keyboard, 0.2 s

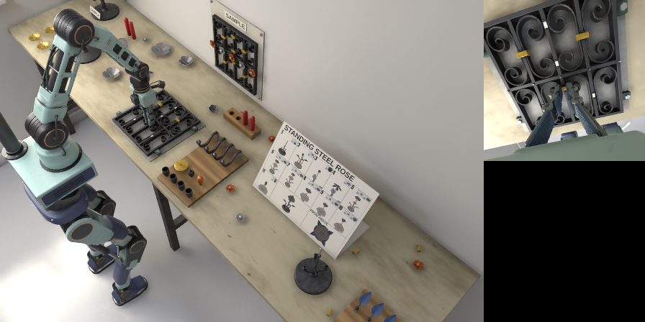R -397 1423 1302, 0 100 0, 67 0 -74, 12. Base. Camera 1468, 0 80 60, 100 0 0

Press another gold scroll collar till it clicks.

> d4 r28 s13 e2 z20
